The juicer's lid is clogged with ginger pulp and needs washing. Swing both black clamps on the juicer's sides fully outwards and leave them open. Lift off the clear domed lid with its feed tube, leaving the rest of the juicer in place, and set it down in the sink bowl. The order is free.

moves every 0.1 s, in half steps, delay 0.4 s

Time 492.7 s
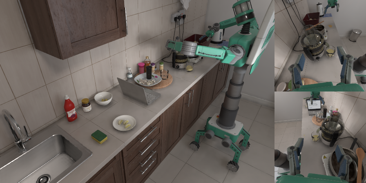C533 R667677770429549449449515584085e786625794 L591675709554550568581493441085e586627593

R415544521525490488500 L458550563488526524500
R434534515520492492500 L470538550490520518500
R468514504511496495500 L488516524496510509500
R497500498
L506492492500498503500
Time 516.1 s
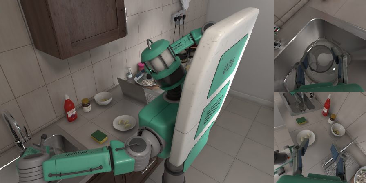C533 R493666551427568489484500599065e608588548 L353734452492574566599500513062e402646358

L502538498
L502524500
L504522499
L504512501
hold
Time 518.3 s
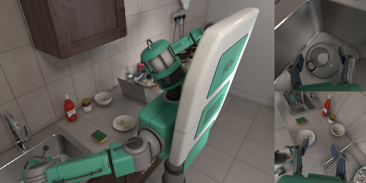C533 R493666551427568489484500599065e608589548 L353748449491574567599500513095e402658358

L549420443e538462423
L547420443e543474420
L549422443e549492417
L546428448e551520417
L531454466e532520450
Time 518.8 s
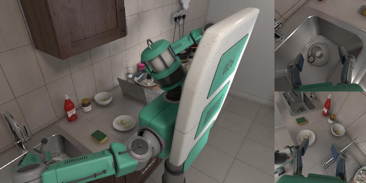C533 R493666551427568489484500599065e608589548 L362724438491574567599500514095e408641341

L514482486e510508486
hold
hold
hold
hold
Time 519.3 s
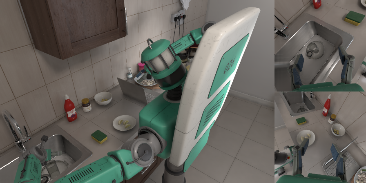C533 R494666551427568489484500599065e607588549 L373707425491574567599500514095e420641320

hold
L504494499
hold
hold
hold
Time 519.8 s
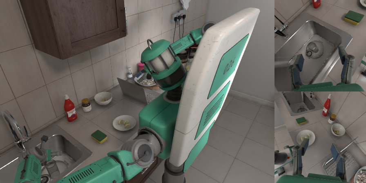C533 R493666551427568489484500599065e607589549 L373707425491574567599500513095e420641320

hold
hold
hold
hold
hold
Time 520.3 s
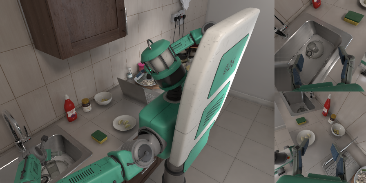C533 R493666551427568489484500599065e607589549 L373707425491574567599500513095e420641320

hold
hold
hold
hold
hold
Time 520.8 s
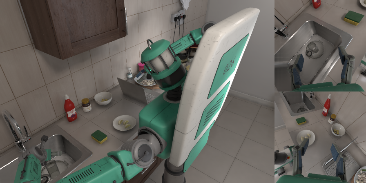C533 R493666551427568489484500599065e607589549 L373707425491574567599500513095e420641320

done
